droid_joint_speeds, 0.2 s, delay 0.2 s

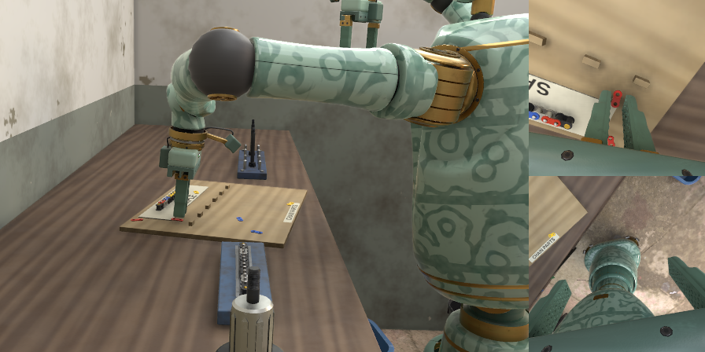R joints 142 33 -94 106 -93 121 -146, 394 -118 1172, 0 0 -100, 0 -100 0, 110. L joints 111 58 -113 104 113 -87 -73, 508 327 883, 7 4 -100, -59 81 -1, 15. Torso joints 265. Camera -229 1091 1205, 57 -79 -23, -81 -59 5

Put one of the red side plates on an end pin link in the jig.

[0.00, 0.00, 0.00, -0.01, 0.00, 0.00, 0.00, 0.00, -0.04, -0.02, 0.00, -0.03, -0.04, 0.04, -0.02, 0.87, 0.000]
